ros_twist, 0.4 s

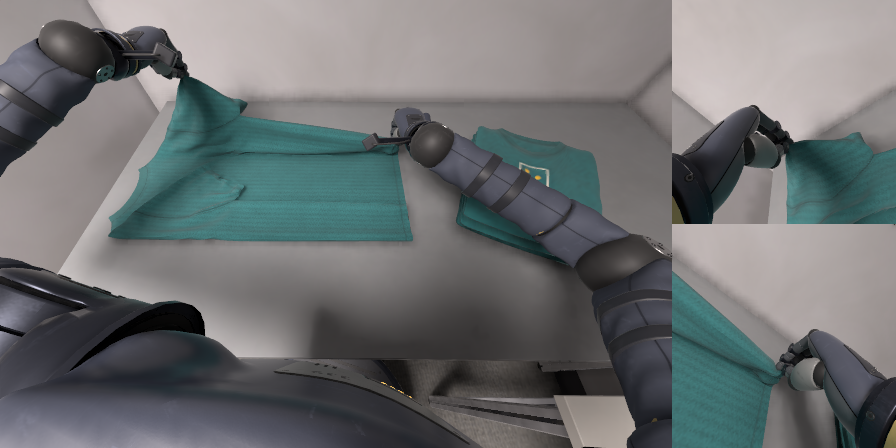R 659 30 68, 40 12 -91, 87 26 42, 0, tips 13 56 118, 20 55 125, 2 57 125, -12 51 122, -27 53 109. L 562 512 202, 45 14 -88, -84 -26 -47, 0, tips 14 -51 120, 22 -55 126, 4 -51 124, -13 -47 122, -27 -49 109. Base. Head 17 57. Camera 117 21 491, 52 16 -84, 29 -96 0

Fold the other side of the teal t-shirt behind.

right_twist: {linear: {x: -0.009, y: -0.005, z: -0.001}, angular: {x: 0.00, y: 0.00, z: 0.00}}
right_gripper: {position: 0.000}
right_thumb: {thumb_x: 0.000, thumb_y: 0.000, thumb_z: 0.000}
right_index: {index_x: 0.000, index_y: 0.000, index_z: 0.000}
right_middle: {middle_x: 0.000, middle_y: 0.000, middle_z: 0.000}
right_ring: {ring_x: 0.000, ring_y: 0.000, ring_z: 0.000}
right_little: {little_x: 0.000, little_y: 0.000, little_z: 0.000}
left_twist: {linear: {x: -0.067, y: -0.019, z: -0.023}, angular: {x: -0.01, y: 0.02, z: 0.00}}
left_gripper: {position: 0.000}
left_thumb: {thumb_x: 0.000, thumb_y: 0.000, thumb_z: 0.000}
left_index: {index_x: 0.000, index_y: 0.000, index_z: 0.000}
left_middle: {middle_x: 0.000, middle_y: 0.000, middle_z: 0.000}
left_ring: {ring_x: 0.000, ring_y: 0.000, ring_z: 0.000}
left_little: {little_x: 0.000, little_y: 0.000, little_z: 0.000}
cmd_vel: {linear: {x: 0.000, y: 0.000}, angular: {z: 0.000}}
head: {pan: 0.00, tilt: 0.00}
